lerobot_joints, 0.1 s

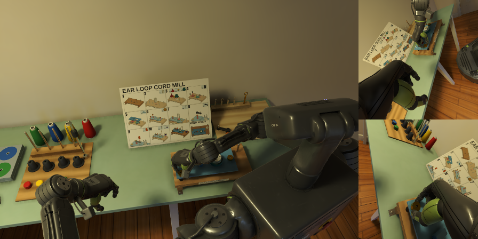R joints 65 3 -84 106 32 -90 72, 388 135 858, -1 1 -100, 91 41 0, 8, tips 15 30 124, 16 63 125, 7 44 64, -10 41 57, -21 41 52. L joints 76 99 -67 103 127 -80 -62, 332 432 996, -1 -1 -100, -40 92 0, 25, tips 15 -19 125, 15 -74 125, 7 -44 74, -10 -41 66, -21 -39 60. Torso joints 379. Base. Camera -145 405 1770, 63 -32 -71, -48 -88 -3
{"right_j1.pos": 65.3, "right_j2.pos": 2.7, "right_j3.pos": -83.9, "right_j4.pos": 106.0, "right_j5.pos": 31.7, "right_j6.pos": -89.5, "right_j7.pos": 72.3, "right_grip.pos": 8, "right_thumb_x.pos": 14.5, "right_thumb_y.pos": 30.4, "right_thumb_z.pos": 123.9, "right_index_x.pos": 16.4, "right_index_y.pos": 63.1, "right_index_z.pos": 125.4, "right_middle_x.pos": 6.7, "right_middle_y.pos": 43.9, "right_middle_z.pos": 63.6, "right_ring_x.pos": -10.1, "right_ring_y.pos": 41.1, "right_ring_z.pos": 57.1, "right_little_x.pos": -21.5, "right_little_y.pos": 41.3, "right_little_z.pos": 51.6, "left_j1.pos": 75.6, "left_j2.pos": 98.7, "left_j3.pos": -67.4, "left_j4.pos": 102.7, "left_j5.pos": 126.7, "left_j6.pos": -80.2, "left_j7.pos": -62.1, "left_grip.pos": 26, "left_thumb_x.pos": 15.1, "left_thumb_y.pos": -18.9, "left_thumb_z.pos": 124.5, "left_index_x.pos": 15.2, "left_index_y.pos": -74.1, "left_index_z.pos": 125.2, "left_middle_x.pos": 6.6, "left_middle_y.pos": -44.0, "left_middle_z.pos": 74.2, "left_ring_x.pos": -10.0, "left_ring_y.pos": -40.5, "left_ring_z.pos": 65.9, "left_little_x.pos": -21.1, "left_little_y.pos": -39.2, "left_little_z.pos": 59.8, "t1.pos": 379.3, "forward.pos": 0.0, "left.pos": 0.0, "turn_left.pos": 0.0}

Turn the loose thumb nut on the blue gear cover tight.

{"right_j1.pos": 68.2, "right_j2.pos": -5.4, "right_j3.pos": -87.7, "right_j4.pos": 100.0, "right_j5.pos": 32.5, "right_j6.pos": -104.8, "right_j7.pos": 97.4, "right_grip.pos": 0, "right_thumb_x.pos": 18.0, "right_thumb_y.pos": 44.6, "right_thumb_z.pos": 119.9, "right_index_x.pos": 18.3, "right_index_y.pos": 46.6, "right_index_z.pos": 120.1, "right_middle_x.pos": 6.8, "right_middle_y.pos": 44.7, "right_middle_z.pos": 63.0, "right_ring_x.pos": -10.4, "right_ring_y.pos": 41.1, "right_ring_z.pos": 57.0, "right_little_x.pos": -21.0, "right_little_y.pos": 41.3, "right_little_z.pos": 51.7, "left_j1.pos": 75.5, "left_j2.pos": 98.7, "left_j3.pos": -67.4, "left_j4.pos": 102.7, "left_j5.pos": 126.7, "left_j6.pos": -80.1, "left_j7.pos": -62.2, "left_grip.pos": 26, "left_thumb_x.pos": 15.4, "left_thumb_y.pos": -19.3, "left_thumb_z.pos": 124.2, "left_index_x.pos": 15.2, "left_index_y.pos": -74.1, "left_index_z.pos": 125.1, "left_middle_x.pos": 6.6, "left_middle_y.pos": -44.0, "left_middle_z.pos": 74.3, "left_ring_x.pos": -10.1, "left_ring_y.pos": -40.4, "left_ring_z.pos": 65.1, "left_little_x.pos": -21.6, "left_little_y.pos": -39.1, "left_little_z.pos": 59.4, "t1.pos": 379.7, "forward.pos": -0.1, "left.pos": -0.1, "turn_left.pos": 0.0}
